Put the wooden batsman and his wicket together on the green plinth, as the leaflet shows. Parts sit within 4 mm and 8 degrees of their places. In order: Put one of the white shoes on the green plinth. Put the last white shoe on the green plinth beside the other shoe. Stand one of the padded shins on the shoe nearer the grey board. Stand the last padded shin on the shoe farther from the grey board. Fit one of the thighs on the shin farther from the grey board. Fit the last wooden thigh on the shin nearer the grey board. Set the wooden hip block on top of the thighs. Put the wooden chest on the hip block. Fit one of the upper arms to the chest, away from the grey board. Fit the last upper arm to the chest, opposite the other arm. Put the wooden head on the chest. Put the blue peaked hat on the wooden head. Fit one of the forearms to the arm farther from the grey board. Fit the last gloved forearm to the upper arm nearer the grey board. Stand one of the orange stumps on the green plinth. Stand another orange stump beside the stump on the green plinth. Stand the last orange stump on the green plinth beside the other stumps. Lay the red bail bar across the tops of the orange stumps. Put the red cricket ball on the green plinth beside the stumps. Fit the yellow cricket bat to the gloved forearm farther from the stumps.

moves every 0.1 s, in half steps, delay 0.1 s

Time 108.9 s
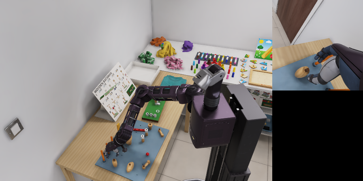C540 R443810466500600500400500494041t512513604i520566605m505567605r492534555l482533550e498732518

hold
hold
hold
R504498501
hold
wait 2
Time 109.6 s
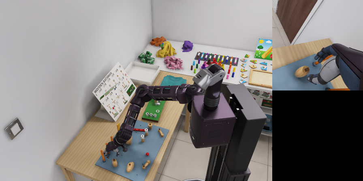C540 R443810466500600500400500494041t512513604i520566605m505567605r492534555l482533550e498732518

R504516494500502500500
R509532489
R509542489500504500500
R504540492
R503538497
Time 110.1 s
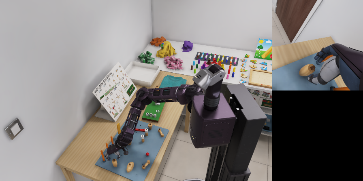C540 R444817465500600500400500496041t512513604i520566605m505567605r492534555l482533550e498737515

R504532499t500504500i500495500m500495500
R502520499t500505500i500498500m500498500
R501512497t500504500i500496500m500496500
Rt501506499i500497499
Rt501500500i500499500m499500500
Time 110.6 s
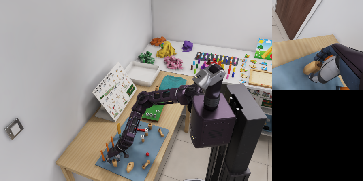C540 R444823465500600500400500496032t513517604i520562605m505562605r492534555l482533550e499741513

R502500499t500507499i500496499m500497499
Rt500503500i500496500m500495500
Rm500496500
Rt500497501i500502501m500496501
Rt500501500i499500500m500499500
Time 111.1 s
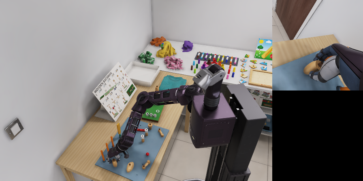C540 R444823465500600500400500496026t513520604i520559605m505558605r492534555l482533550e499741513

Rt501509498i499497499m500497499r500500499l500500499
Rt501516496i499492498m500494497r500500497l500500498
Rt501517495i500492498m500492497
Ri500491498m500491497l501500498
Rr500500498l501501498
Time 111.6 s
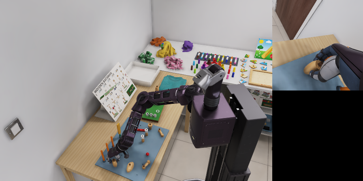C540 R444823465500600500400500496022t513523604i520558605m505558605r492534552l482533548e499741513

Ri499492498r500500498
Rt501513497i499494499m499493498r500500498l500500498
R502494499t500510497i499495499m499494498r500500498l500500498
R504478499r500500498e496482508
R505458503m500494498r499500498l500500498e495470516
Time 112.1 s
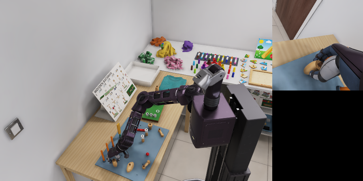C540 R444822465500600500400500496023t513522604i520557605m505557605r492534550l482533545e499741513

R513440519t501511498r499501498l500501499e504462539
R521432537e515454558
R535432560500498500500t501512497i499494499l500501499e530450577
R545440578t502514496i499493498m500493497r500501499e546450588
R550448589500498500500t502516495i499492498m500492497l500501499e559456590
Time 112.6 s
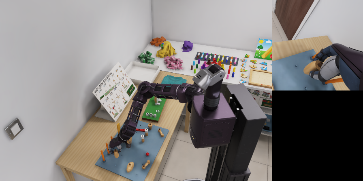C540 R449807474500600500400500496022t513522604i520557605m505557605r491535548l482535543e501731524

R552456592500496500500r500501499
R552464592t501517495i499491498m500491497
R552466594501496497500
R552470594
R555474596500496500500
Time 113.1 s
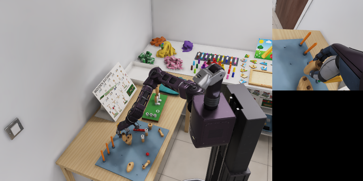C540 R463796501500600500400500493022t513523604i520557605m505557605r491536547l482535543e524720549

R555476596
R555478598500496500500
R553480596
R553482596499496498500
R554482598
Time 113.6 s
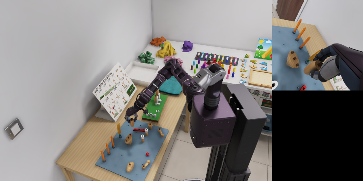C540 R475792523499600500400499490022t513523604i520557605m505557605r491536547l482535543e545716559

R552484599500496500500e597494508
R552486599t503517495e588496505
R553488596502496499500e578494500
R554490598e566490497
R553490596502496499500e553494495
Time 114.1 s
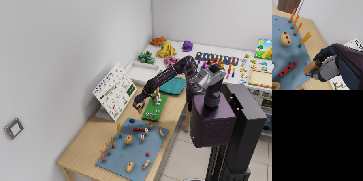C540 R490788551500600500401500487022t514522604i520557605m505557605r491536547l482535543e572714561

R553492596500496500500e546502493
R553492596500496500500
R554494598500496500500
R554498598
R551500597502496499500
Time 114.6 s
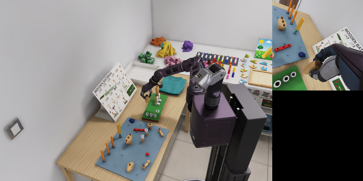C540 R504786577500600499401500485022t514522604i520557605m505557605r491536547l482535543e582716559

R550500595502496499500
R549504591502496499500
R544506582500496500500
R535508568
R528508552t501517495i498490497m500492498
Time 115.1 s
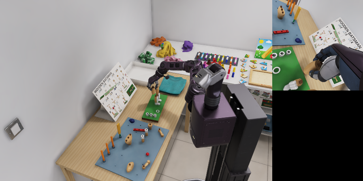C540 R515788599499600499402499482022t514522604i520557605m505557605r491536547l482535543e579723559

R516506529
hold
R499498498
hold
hold
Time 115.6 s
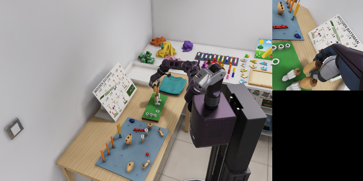C540 R517789603499600499402499482022t514522604i520557605m506557605r491536547l482535543e576724559

R499498496502500499500
R501500496
R502506487
R504514480503500501500
R506520479503500503500
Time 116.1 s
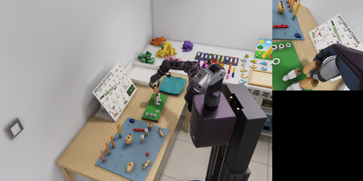C540 R518790602499600501402500482022t513522604i520557605m506557605r491536547l482535543e578724559

R505524484505502503500
R501520489
R500514494
R499508498
R499508498
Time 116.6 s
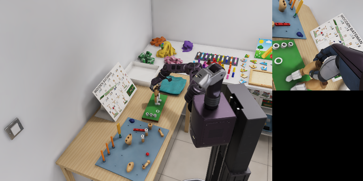C540 R518795600498600503402499483022t514522604i520557605m506557605r491536547l482535543e581726558

R499508496
R499508496
hold
Rt501515496i499492498m500493498
hold
